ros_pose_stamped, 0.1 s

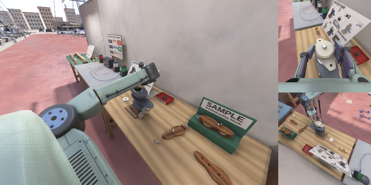R 694 480 1067, 45 71 -54, 84 -54 0, 59. Base. Head 41 32. Camera 223 59 1369, 64 56 -53, 66 -75 0
pose: {position: {x: 0.6937, y: 0.4799, z: 1.0666}, orientation: {x: -0.772, y: -0.420, z: -0.419, w: 0.230}}
gripper: {position: 0.0589}
base: {forward: 0.0000, left: 0.0000, turn_left: 0.000}
head: {pan: 0.719, tilt: 0.564}

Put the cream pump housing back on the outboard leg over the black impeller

pose: {position: {x: 0.6937, y: 0.4799, z: 1.0505}, orientation: {x: -0.771, y: -0.420, z: -0.419, w: 0.230}}
gripper: {position: 0.0514}
base: {forward: 0.0000, left: 0.0002, turn_left: 0.000}
head: {pan: 0.718, tilt: 0.564}
